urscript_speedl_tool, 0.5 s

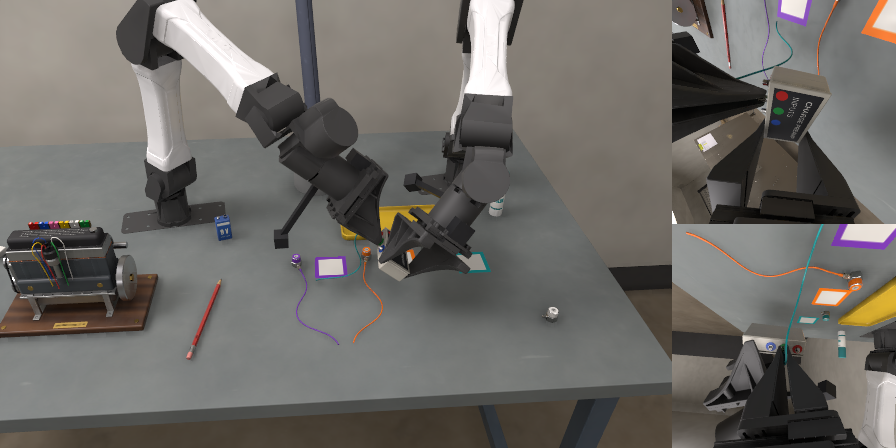R 54 541 696, 77 64 1, -20 23 95, 5. L 86 561 656, -59 72 -36, 77 64 1, 43. Camera 656, 0 59 80, 100 1 0

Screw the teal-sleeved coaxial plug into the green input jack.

speedl(in_tool([0.001, 0.005, 0.000, -0.01, 0.00, 2.22]), a=5) # right
rq_move(245) # right
speedl(in_tool([0.000, 0.000, 0.000, 0.00, 0.00, 0.00]), a=5) # left
rq_move(141) # left
